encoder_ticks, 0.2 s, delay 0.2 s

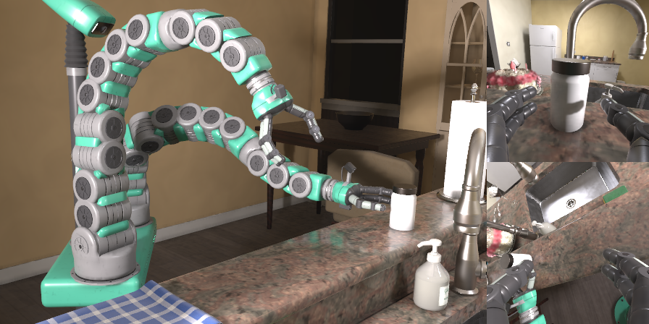R joints 41 -1 -7 21 20 21 121, 520 -480 224, 50 -28 -82, -85 -36 -39, 90, tips 0 -54 145, 12 53 146, -12 53 147. L joints -70 14 31 17 140 9 -97, 782 -345 56, 74 -67 -4, -67 -74 1, 84, tips 0 52 145, 12 -49 147, -12 -49 147. Camera 305 -1628 430, 8 98 -20, 100 -8 2
2513,2035,1969,2291,2280,2289,3430,90,0,-54,145,12,53,146,-12,53,147,1252,2210,2403,2237,3644,2151,947,84,0,52,145,12,-49,147,-12,-49,147

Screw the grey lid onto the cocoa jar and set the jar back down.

2513,2035,1969,2292,2280,2288,3430,90,0,-55,145,12,53,146,-12,53,147,1380,2161,2391,2310,3794,2176,696,100,0,59,145,12,-58,146,-12,-58,147
